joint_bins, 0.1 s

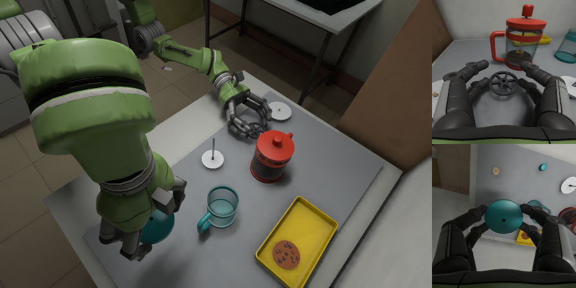R joints 3 59 44 14 70 -159 -38, 671 -231 215, 0 0 -100, -26 97 0, 54, tips 19 -35 146, 18 35 147, -18 35 146, -18 -36 146. L joints 1 -33 43 95 31 -37 78, 600 157 61, 95 -18 -24, -18 -98 0, 53, tips 18 34 147, 18 -34 147, -18 -35 147, -18 35 147. Torso joints 689. Base. Camera 825 -265 600, -39 44 -81, 71 70 4

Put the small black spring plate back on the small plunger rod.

128 128 128 128 128 128 128 80 128 128 128 128 128 128 128 128 128 128 128 128 127 126 132 130 124 123 134 109 128 128 128 128 128 128 128 129 127 128 128 128 128 128 128 128
